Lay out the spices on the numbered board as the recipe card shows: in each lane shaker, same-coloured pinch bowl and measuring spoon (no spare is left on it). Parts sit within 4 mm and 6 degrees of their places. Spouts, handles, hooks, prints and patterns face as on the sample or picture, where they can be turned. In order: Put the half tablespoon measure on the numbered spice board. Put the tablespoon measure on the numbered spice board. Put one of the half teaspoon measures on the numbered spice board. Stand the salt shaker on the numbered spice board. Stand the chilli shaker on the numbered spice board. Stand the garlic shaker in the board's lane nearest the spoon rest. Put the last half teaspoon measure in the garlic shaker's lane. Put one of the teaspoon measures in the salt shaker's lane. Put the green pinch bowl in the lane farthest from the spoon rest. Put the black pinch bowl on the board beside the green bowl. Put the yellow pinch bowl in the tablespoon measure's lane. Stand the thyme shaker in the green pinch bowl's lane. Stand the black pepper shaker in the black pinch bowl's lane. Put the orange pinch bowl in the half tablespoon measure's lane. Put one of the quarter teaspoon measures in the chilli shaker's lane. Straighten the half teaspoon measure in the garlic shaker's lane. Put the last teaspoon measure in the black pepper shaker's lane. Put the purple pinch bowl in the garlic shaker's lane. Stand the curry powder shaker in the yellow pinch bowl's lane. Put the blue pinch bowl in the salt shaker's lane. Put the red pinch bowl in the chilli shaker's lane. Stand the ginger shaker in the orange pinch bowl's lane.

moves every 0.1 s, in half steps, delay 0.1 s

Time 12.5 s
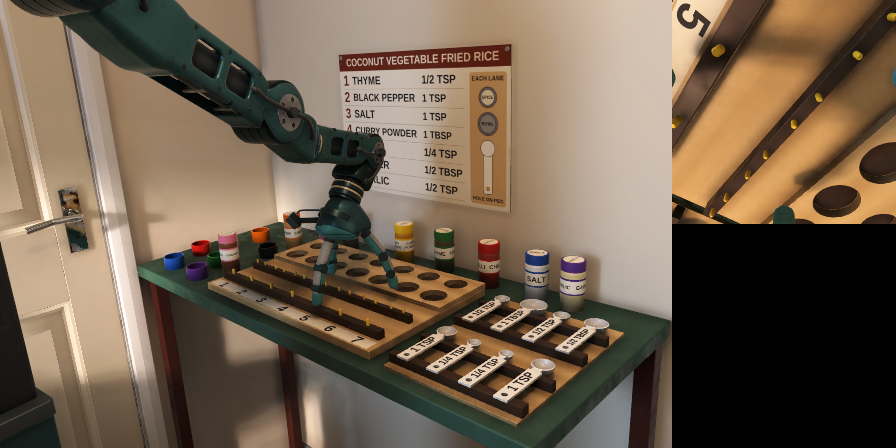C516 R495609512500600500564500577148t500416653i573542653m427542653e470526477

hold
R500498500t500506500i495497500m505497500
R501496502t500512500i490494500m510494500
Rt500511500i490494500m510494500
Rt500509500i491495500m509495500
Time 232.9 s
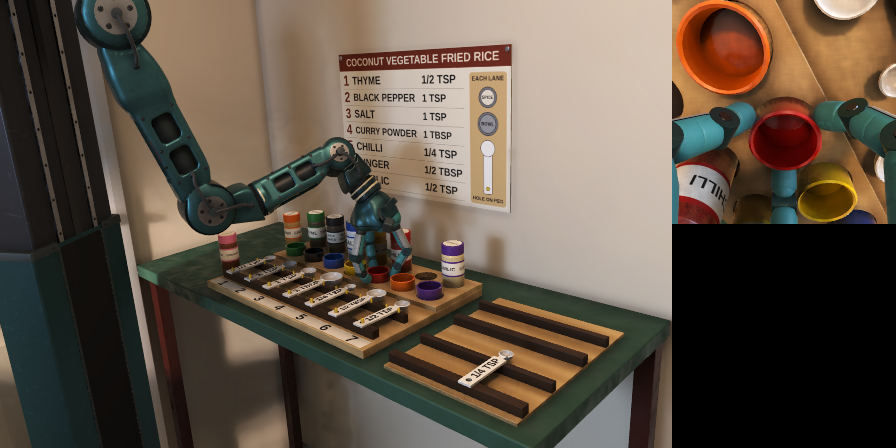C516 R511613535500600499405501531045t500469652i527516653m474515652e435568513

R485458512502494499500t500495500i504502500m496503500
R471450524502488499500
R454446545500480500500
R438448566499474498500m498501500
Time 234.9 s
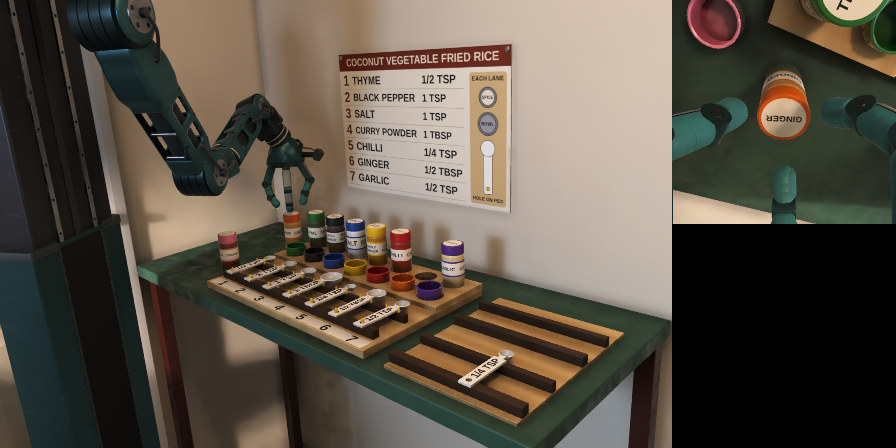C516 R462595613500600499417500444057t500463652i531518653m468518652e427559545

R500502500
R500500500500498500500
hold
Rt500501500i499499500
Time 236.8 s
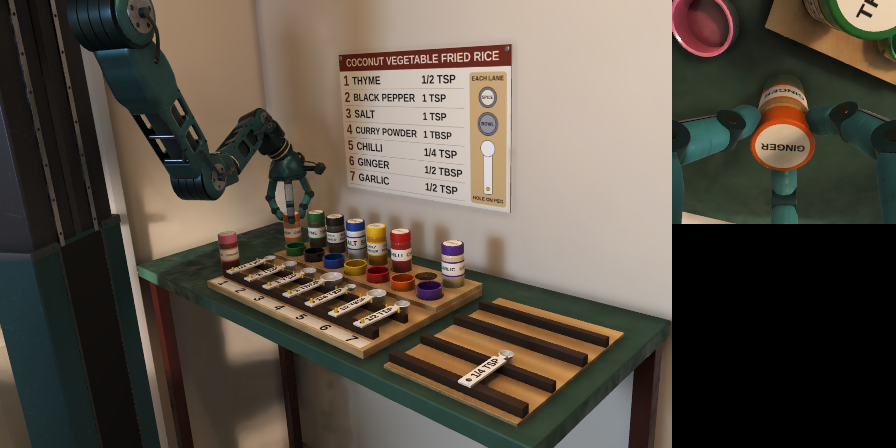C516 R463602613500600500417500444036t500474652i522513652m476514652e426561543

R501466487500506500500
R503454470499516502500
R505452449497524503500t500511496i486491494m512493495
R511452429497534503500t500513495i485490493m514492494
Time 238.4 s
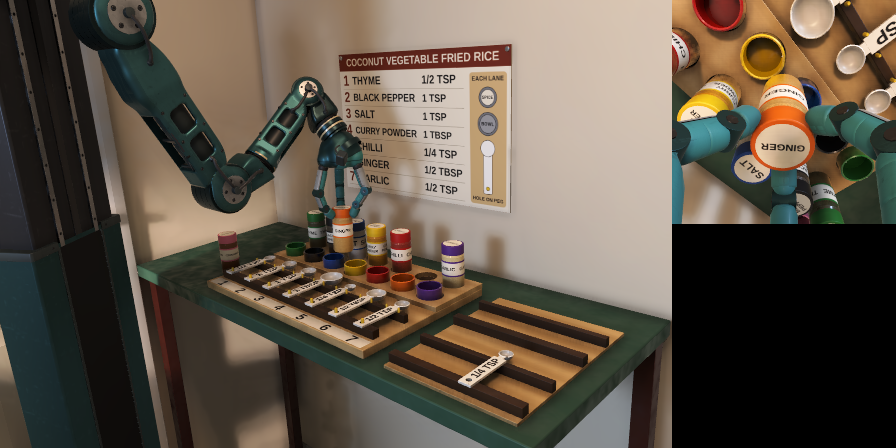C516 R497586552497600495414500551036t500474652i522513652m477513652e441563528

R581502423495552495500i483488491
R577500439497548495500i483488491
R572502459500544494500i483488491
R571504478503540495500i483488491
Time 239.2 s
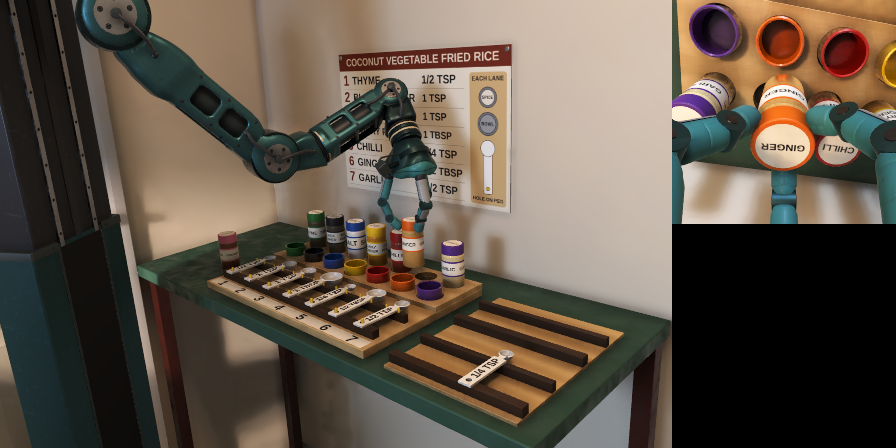C516 R529589533499600497466502594036t500474652i522513652m477513652e465549525

R513526503502508499500i483488491
R502516501i483488492m516490493
Ri483488492m516490493
Ri483488491
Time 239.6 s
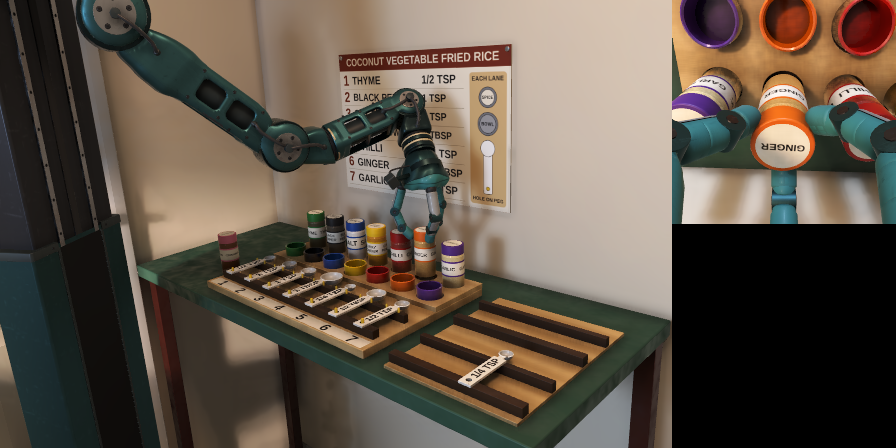C516 R534594533500600499474500597036t500474652i522513652m477513652e469546526

Ri483488491m516490492
Ri483488491m516490492
R502502499i483488491m516490492
R502504499i483488491m516490492
R502506499i483488491m516490492
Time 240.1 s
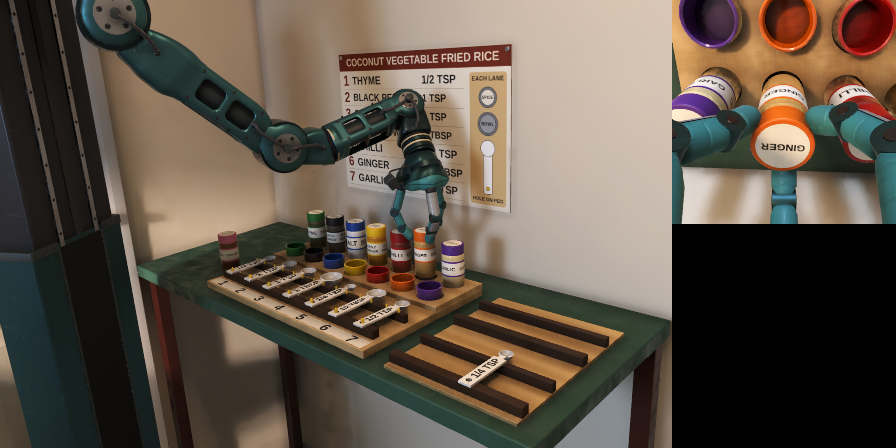C516 R534595533500600499474500596036t500474652i522513652m477513652e469546526

R500508500i483487491m516490492
R500510500i483487491m516490492
R498512501i483487491m516490492
R498510501i483487491m516490492
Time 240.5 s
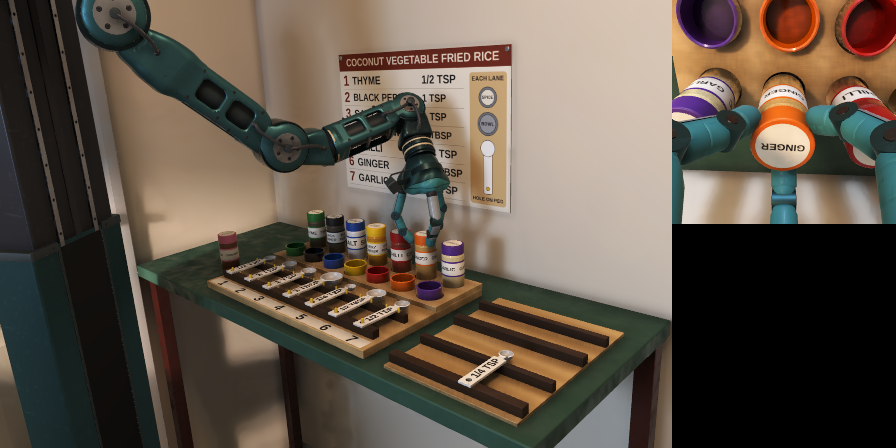C516 R534597533500600499474500597036t500474652i522513652m477513652e469546526

R500508500i484487491m515490493
Ri484487491m515490493
Ri484487492m515490493
Ri484487492m516489493
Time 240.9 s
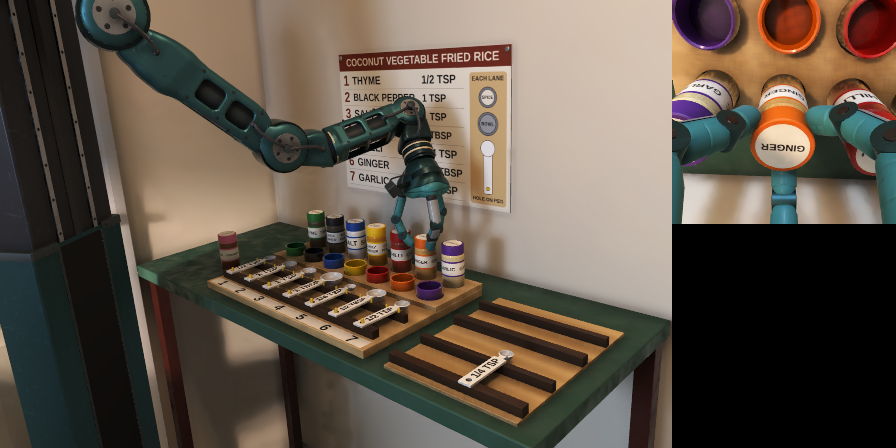C516 R534598534500600499474500596036t500474652i522512652m477513652e468546526

Rt500514494i485488492m515490493
Rt500507498i492494497m507495497
R500500500t500499500i499500500m500500501
Ri501500500m499500500
Rt500498500i501501500m499501500
R500490500t500498500i502501500m498501500
R501474498t500497500i503501500m497502500
R510452489t500492500i509505500m492504500
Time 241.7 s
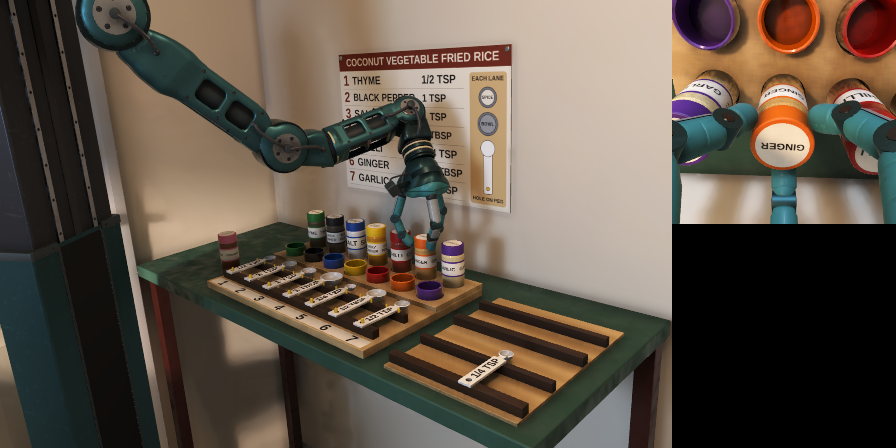C516 R534597534500600499474500597041t500471653i524514653m475515652e468546526

R519432478t500487500i513507500m488507500
R527432468t500488500i512507500
R530444465
R527466468
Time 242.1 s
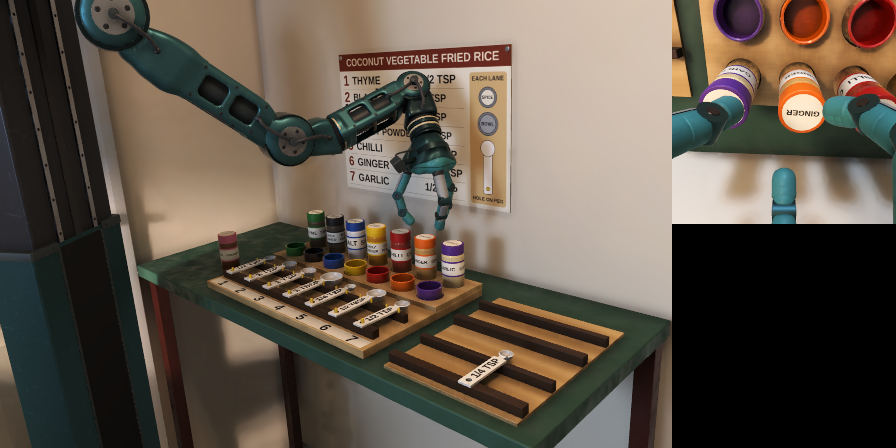C516 R538585529500600500474500596065t500459653i535520653m464521652e473542525

R521488476502500499500
R511502487
hold
R500500500
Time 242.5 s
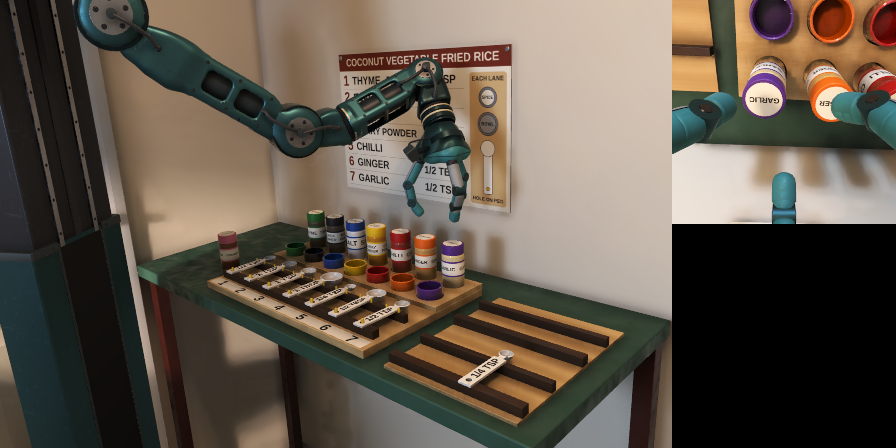C516 R542581524500600501474499596071t500456653i538522653m462522652e476539522

hold
hold
hold
hold
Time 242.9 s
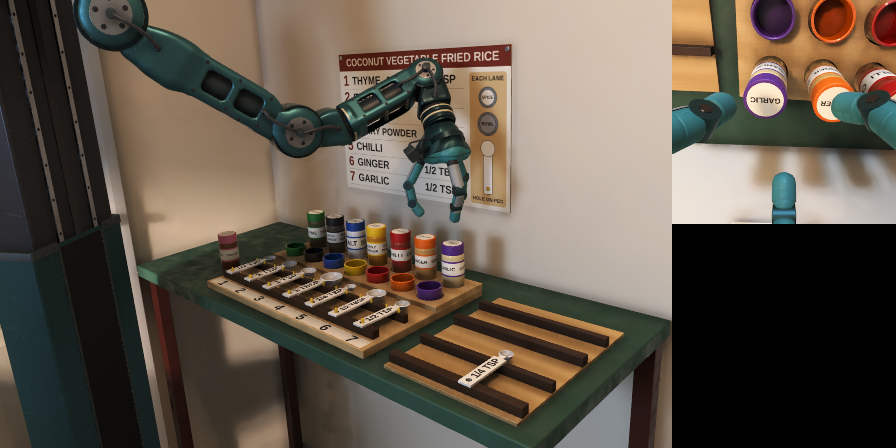C516 R542581524500600500474500596072t500456653i538522653m462522652e476539522

hold
hold
hold
hold
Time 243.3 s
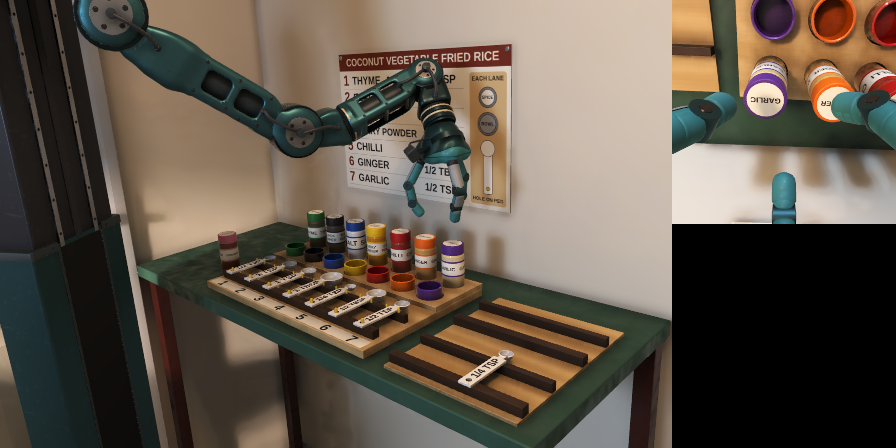C516 R542581524500600500474500596072t500456653i538522653m462522652e476539522

done
